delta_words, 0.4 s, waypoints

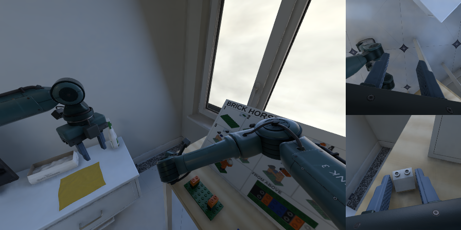R 56 431 385, 33 58 74, 91 0 -41, 39. L -266 295 288, 0 100 0, 47 0 88, 46. Base. Camera 448, 0 48 88, 100 0 0

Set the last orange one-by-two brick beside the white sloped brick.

R up 8 near 2 cw 1 open 3 B500500500
